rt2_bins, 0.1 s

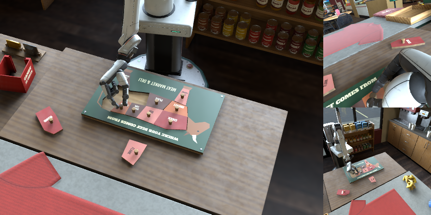R 663 -83 48, 63 40 -67, 52 -85 -2, 6, tips 22 46 177, 23 82 179, 9 64 89, -14 61 80, -31 60 72. Base. Camera 1810 266 1487, -62 -9 -78, -15 99 1

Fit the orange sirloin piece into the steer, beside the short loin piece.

0 129 121 135 128 128 128 238 128 126 128 128 130 128 128 128 129 128 128 128 128 128 128 128 128 128
